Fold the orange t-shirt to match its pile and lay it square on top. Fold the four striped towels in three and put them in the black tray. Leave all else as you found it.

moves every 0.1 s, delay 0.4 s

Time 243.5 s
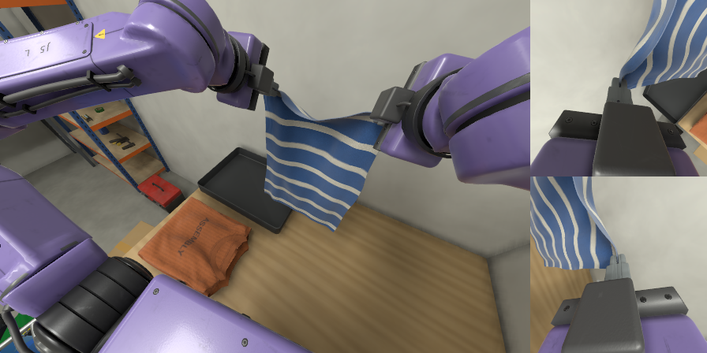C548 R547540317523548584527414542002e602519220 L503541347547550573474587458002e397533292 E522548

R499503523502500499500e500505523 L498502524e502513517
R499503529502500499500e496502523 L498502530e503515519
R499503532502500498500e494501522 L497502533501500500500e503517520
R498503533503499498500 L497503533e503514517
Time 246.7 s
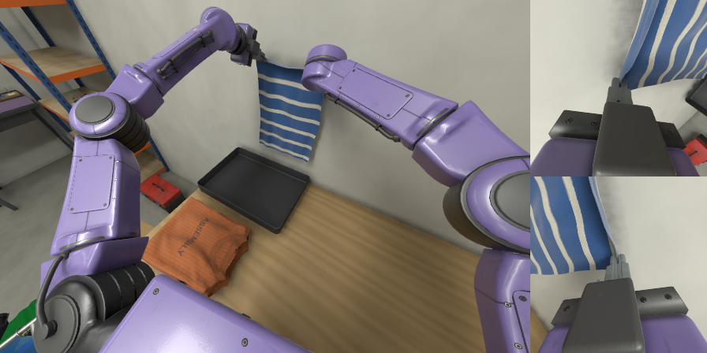C548 R543547404527525593512403522002e563545277 L495548436547546576476589461002e431548323 E522548

hold
hold
hold
hold
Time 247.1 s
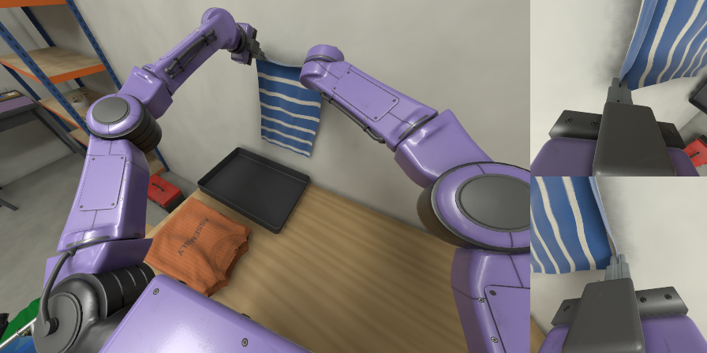C548 R543547406527524593513403521002e561547279 L495548438547545576476589461002e434549324 E522548

R501502500 L500502500
R501507500e501507500 L500506499e500509501
R500514500e501515500 L500514499e500516501
R500521500e501521500 L500522500e500522500
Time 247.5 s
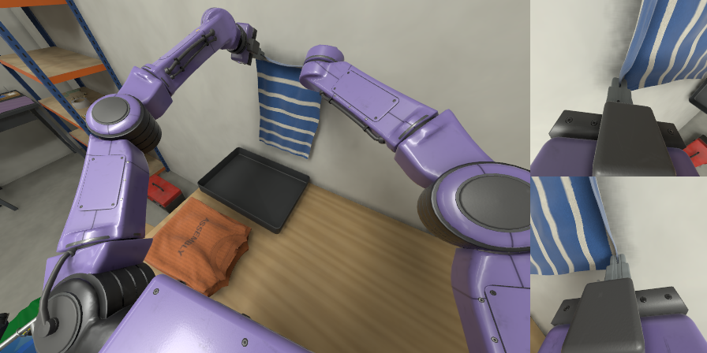C548 R543547406527524593513403521002e561547279 L495548438546545576476589461002e434549324 E522548

R500527500e502522499 L500528501e498524500
R500528500e502523499 L500528500e498525500
R500526500e501524500 L501526499e499524500
R501523499e501523500 L500523499e500523500
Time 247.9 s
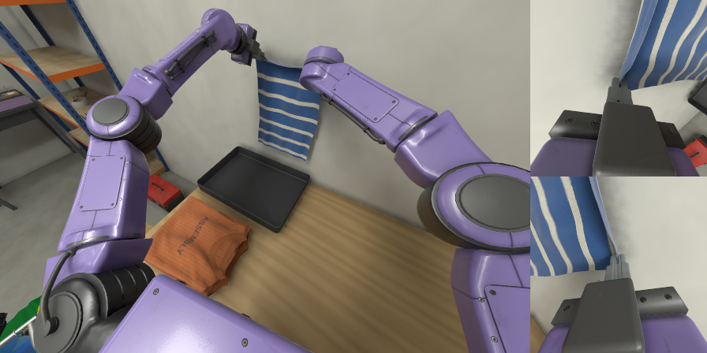C548 R543548407527524593513403521002e561548279 L495549438546545576476589461002e433550325 E522548

R500522499e501523500 L500522499e500523500
R500521499e500522500 L500521499e501523500
R500523500e500523500 L500523500e500524500
R500523500e500523500 L500523500e500523500
